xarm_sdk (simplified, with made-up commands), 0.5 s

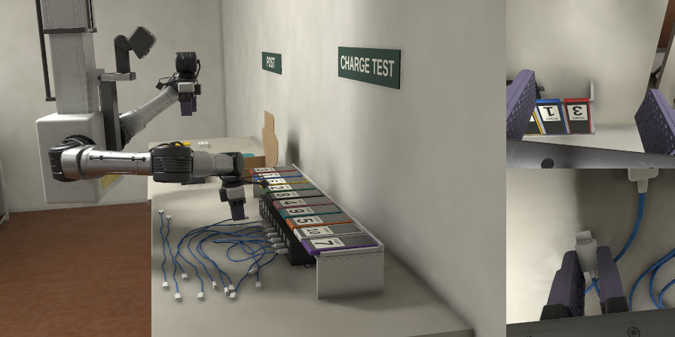R 521 -92 43, 10 3 -99, 22 -97 0, 16. L 330 207 348, 0 0 -100, 0 100 0, 94. Base. Camera 685 -1866 613, -6 97 -23, 100 5 -3
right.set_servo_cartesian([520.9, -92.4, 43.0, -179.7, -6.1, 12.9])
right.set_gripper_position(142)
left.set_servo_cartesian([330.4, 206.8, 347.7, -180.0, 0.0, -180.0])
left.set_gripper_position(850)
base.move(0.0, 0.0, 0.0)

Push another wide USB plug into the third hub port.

right.set_servo_cartesian([537.9, -88.5, 42.3, -179.7, -6.3, 12.9])
right.set_gripper_position(0)
left.set_servo_cartesian([330.3, 206.7, 347.3, -180.0, 0.0, -180.0])
